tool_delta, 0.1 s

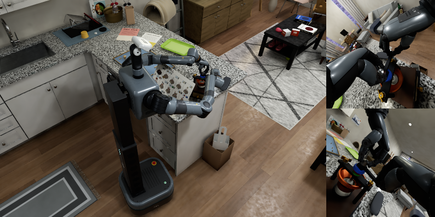R 365 1283 1609, 3 82 57, 5 -57 82, 0, tips 17 36 123, 24 48 123, 6 56 125, -14 43 56. L 296 1269 1646, 0 100 -1, -93 -1 -37, 20, tips 18 -29 123, 25 -63 124, 6 -66 124, -13 -40 59. Base. Camera 1494, -2 71 70, 100 2 0

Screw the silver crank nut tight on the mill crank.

R499500501499500500500t500510497i500497498m500487493r500500500 L500499501500499446498t499497500i500499501m500502500r500500508 B500500500
